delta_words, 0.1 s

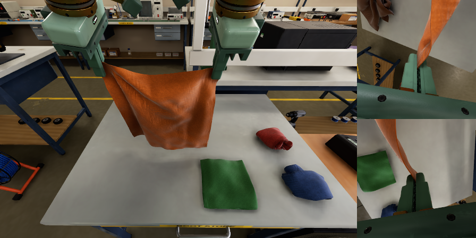R 86 134 299, 0 95 31, 0 -31 95, 2. L -177 128 301, -18 93 31, -1 32 -95, 2. Base. Head 0 43. Camera 1268, 0 68 73, 100 0 0

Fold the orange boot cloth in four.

R right 0 close 2 L close 2 B500500500
